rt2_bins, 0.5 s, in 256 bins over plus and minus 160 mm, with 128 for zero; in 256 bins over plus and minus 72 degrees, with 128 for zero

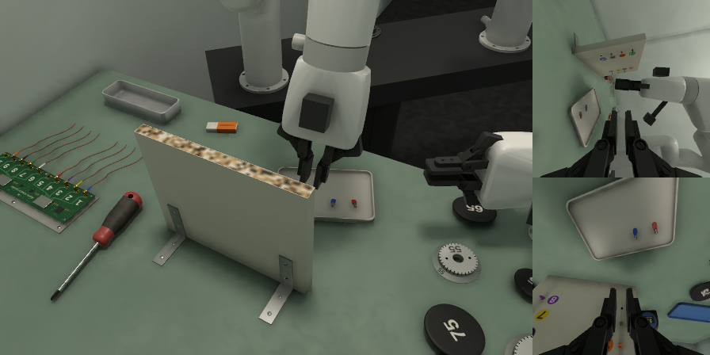R 585 -350 925, 17 -19 -97, 57 82 -6, 13. L 630 -178 917, -21 -98 0, -17 4 98, 10. Camera 997 -475 1339, -70 10 -71, 20 98 -6

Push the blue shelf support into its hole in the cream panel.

0 102 159 85 145 146 142 218 130 130 128 128 128 128 226
